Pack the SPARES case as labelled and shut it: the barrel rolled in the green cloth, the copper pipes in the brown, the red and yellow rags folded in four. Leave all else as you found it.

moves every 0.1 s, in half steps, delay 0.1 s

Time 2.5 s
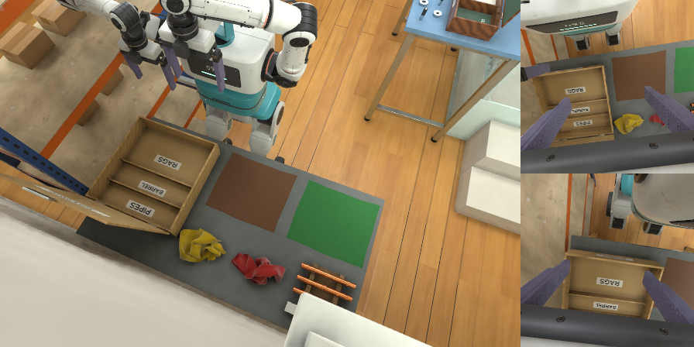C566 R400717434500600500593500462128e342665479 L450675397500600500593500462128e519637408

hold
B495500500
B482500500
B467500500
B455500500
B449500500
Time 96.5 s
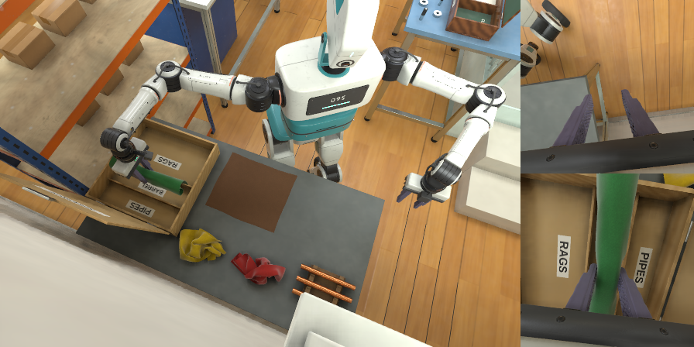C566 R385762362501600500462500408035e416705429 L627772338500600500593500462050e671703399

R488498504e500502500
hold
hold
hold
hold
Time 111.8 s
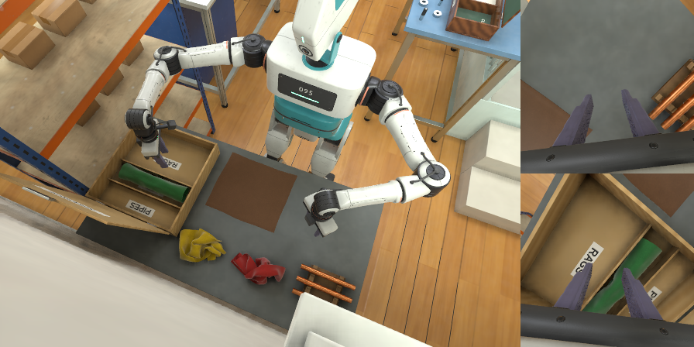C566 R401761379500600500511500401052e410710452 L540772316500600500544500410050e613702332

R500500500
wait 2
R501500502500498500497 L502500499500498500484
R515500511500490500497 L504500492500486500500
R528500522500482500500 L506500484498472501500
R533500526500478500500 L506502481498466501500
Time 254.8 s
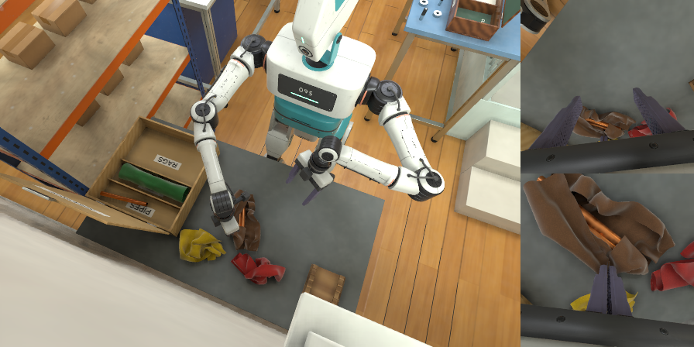C566 R461789317497600492547495412003e447714395 L525764345471595484556503417090e615714333

hold
hold
R500500500500500500505
hold
R500496503
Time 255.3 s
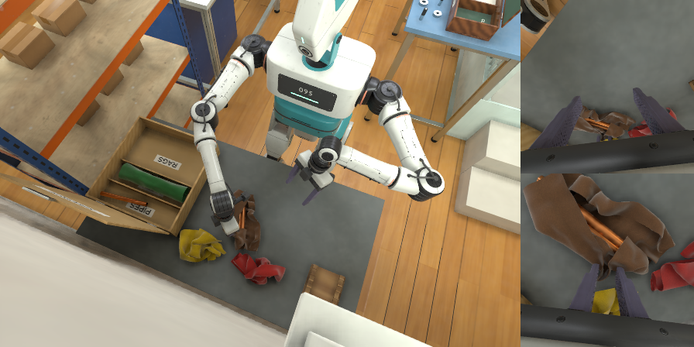C566 R461789317497600492547495412030e447714395 L525764345471595484556503417090e615714333

R498476504
R496452505
R497442507
R498446511499498498514
R505458528500488497500
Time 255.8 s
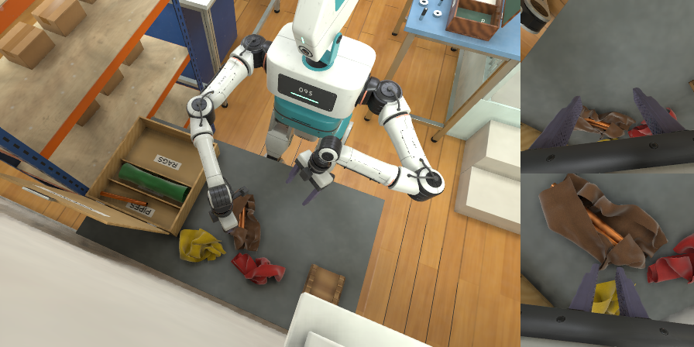C566 R461779318497600492547494412030e444710396 L525764345471595484556503417090e615714333

R511468546502478496528
R515474553502474496500
R517476554502472496534
R518476556504472495500
R515474556504472495514
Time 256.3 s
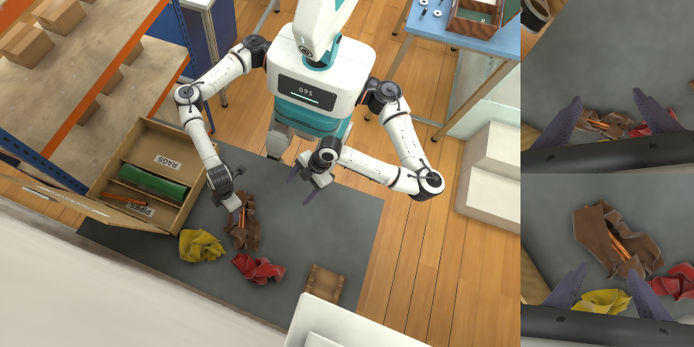C566 R465771331501600492565493424072e434706404 L525764345471595484556503417090e615714333

R515474556504474495500
R517474554504474495514e475482530
R517474554504472495500e476486529
R514476551502474496500e478494528
R509488533503484498500e489496515
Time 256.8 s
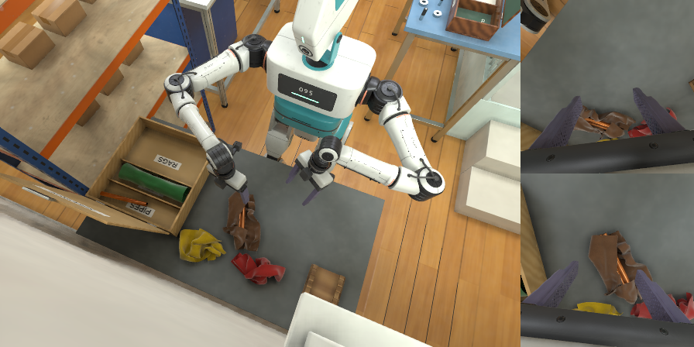C566 R469763346507600495582491443100e426702413 L525764345471595484556503417090e615714333

R503496510 L500502500499500498500
R500500500502500499500
hold
R498500501500500500490 L496500498500498500495
R489502513496496498500 L481508479500490500500
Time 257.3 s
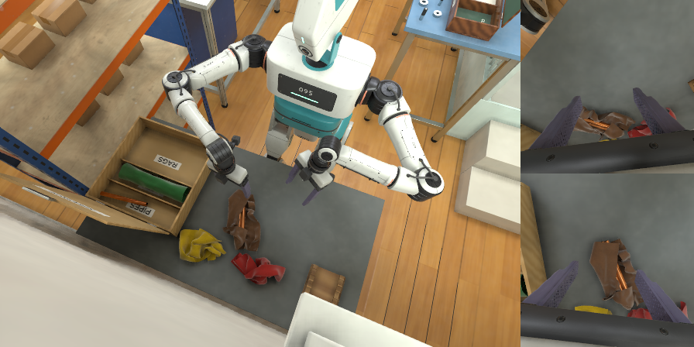C566 R470762349508600496584491447100e425702415 L525764345472595484556502417090e614714333

R477502526491492494480 L462518461498480501490
R470504534490490493500 L452522453498476501500
R471502535490490493470 L454522452498476501495
R473502534491490494500 L454520449500474503500
R473502534491490494460 L453520450500474503495
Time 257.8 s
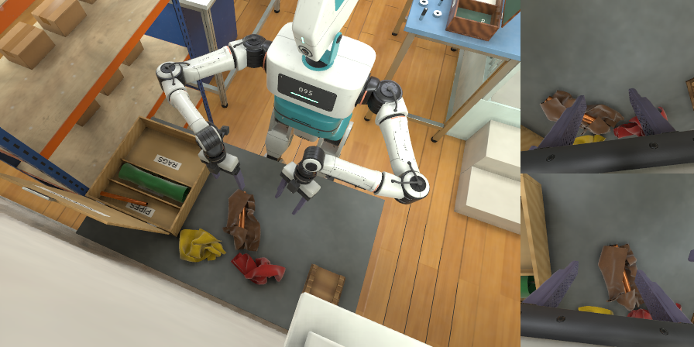C566 R463763357514598489587483455090e417704427 L514769334475594478571502430075e604716331

R471504535491490494500 L454522452498476501500
R473502531491490494500 L455522451498476501495
R484502519495494496500 L455520451498476501500
R495500506 L454520452498476501495
L454522452498474501500
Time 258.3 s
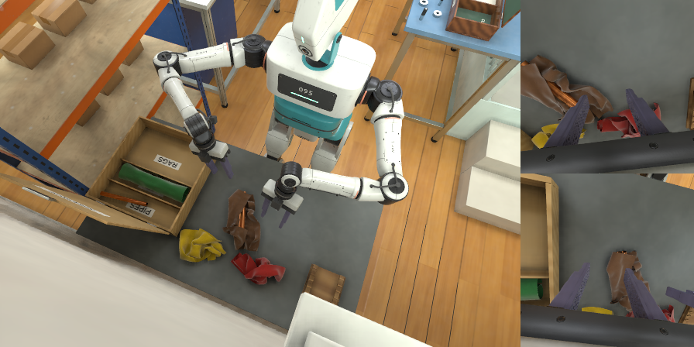C566 R457763364519597483590476463060e412707443 L502775321481594473586503449060e590719331

R500500500500500500500 L454522452498474501495
L454520452498476501500
L458518454497478502500
L475512471500486503500
hold
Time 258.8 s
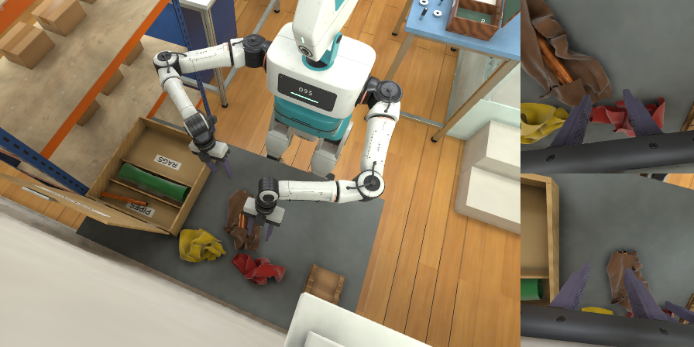C566 R457763364519597483590476463060e412707443 L490781309487594469595503469055e574720334

L497498500498500501500
hold
L500500500
L502504499500500500495
L498518494
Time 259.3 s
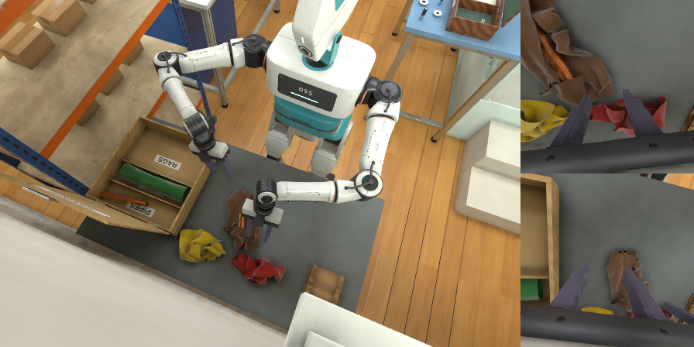C566 R457763364519597483590476463060e412707443 L489781308487594468595503470055e573720334

L495534486
L494542485
L496542483
L496540483
L494538485498500501490
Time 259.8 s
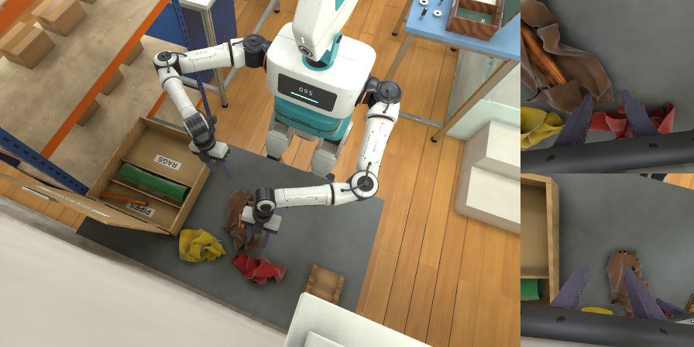C566 R457763364519597483590476463060e412707443 L488791304487594469595503470050e571724336

L493524493
L494508499500500500490
L494498502
L494498502500500500490
L494500502
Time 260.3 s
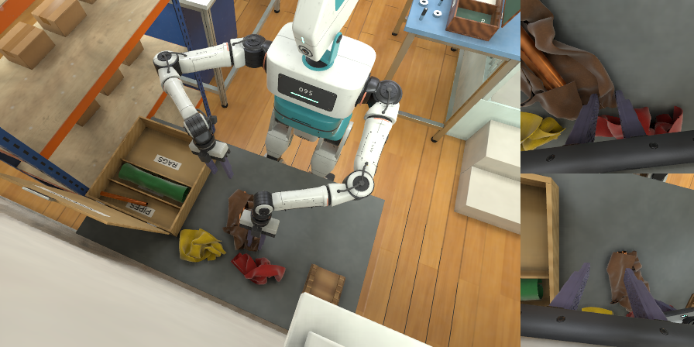C566 R457763364519597483590476463060e412707443 L486795303487594468595503470021e569726337

L492500503500500500490
L493500505500500500490
L495500503500500500495
L497500500500500500495
hold
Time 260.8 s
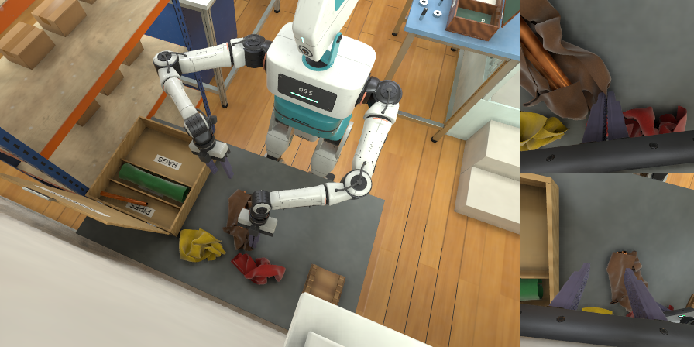C566 R457763364519597483590476463060e412707443 L485795304487594468595503470004e567726337

L500500500
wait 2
R502500499500500500503
R504500499500500500506
R504500499 L510498500500496503500
R504500499501500502509 L520494501501490504500
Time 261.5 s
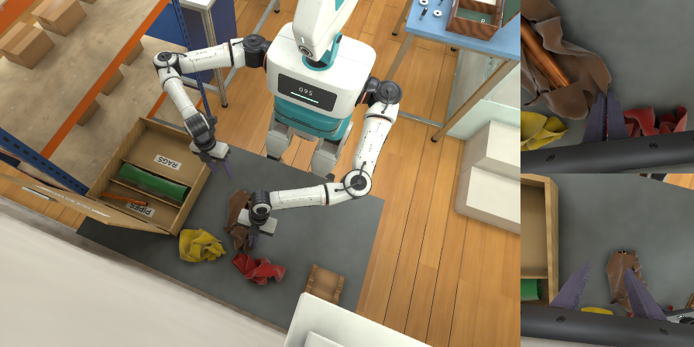C566 R458763364519597483590476463060e412707443 L485795304487594468595503470004e567726337

R504500499 L524492500502490503500
R504500499 L523492501502490503500
R503500500 L527494503502488503500
R504500499500500500505 L531496502505486504500
R504500499501500502500 L534498503507486503500
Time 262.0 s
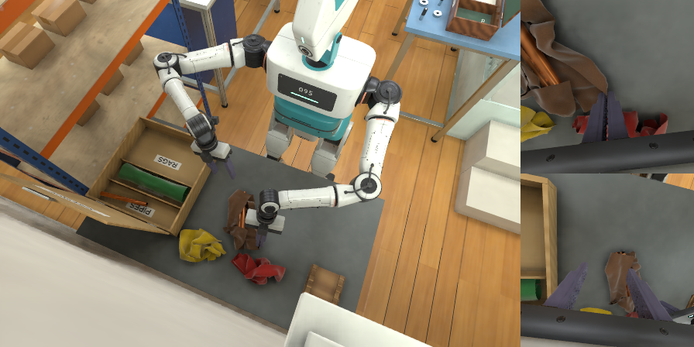C566 R459763364518597483590477463074e412707441 L492793304487594468598507481004e574726335

R504500499501500502503 L534500503508486501500
R504500499 L534500503507484503500
R504500499500500500503 L535500505507484503500
R506500501 L535500507506484501500
R506500501500500503500 L533500511507484500500
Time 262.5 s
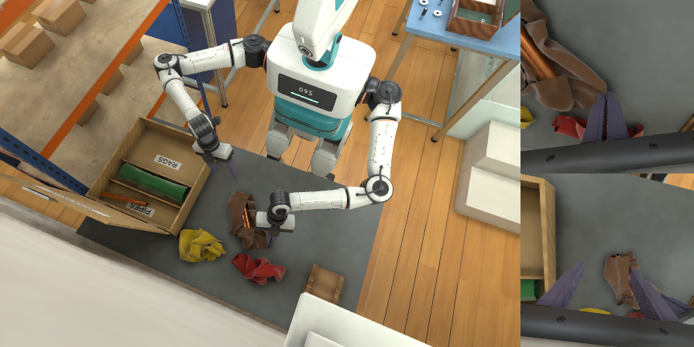C566 R460763364518597484590477463080e412707440 L501792305489596473599511496004e583726333

R504500499 L532500514508484501500
R503500498500500500505 L535500515508484501500
R504500499 L535500515507484503500
R504500499501500502503 L532500514506484501500e528512502
R504500499 L532502514507484500500
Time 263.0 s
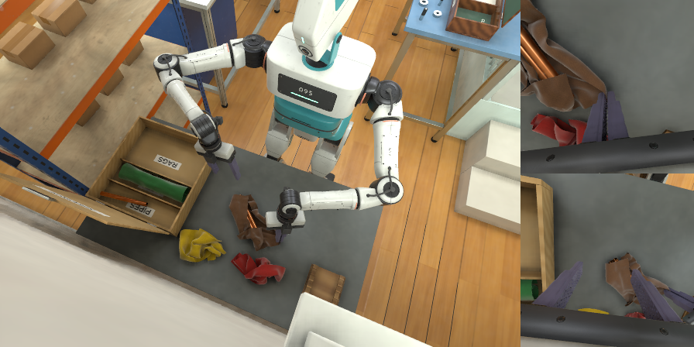C566 R461763364517597484590478463088e413707439 L511792309490597477599512512004e591727333

R504500499501500502503 L533502516508484501500
L531500520508482501500
R504500499500500500503 L532500524507482500500
R504500499 L530500528507484500500
R504500499 L530500528509484499500
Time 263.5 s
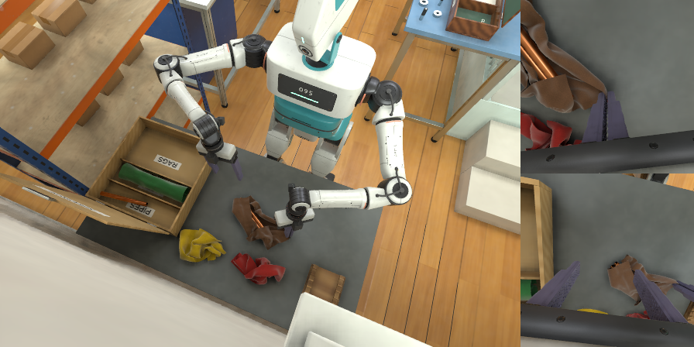C566 R463763363516598484590479463094e413706438 L519793314493598483595512528004e598729333

R504500499501500502500 L530500528509484499500
R504500499501500502505 L530502528507484500500
R504500499 L530502528507482500500
R504500502501500502503 L530500528509482499500
R504500502 L525500529508486497500
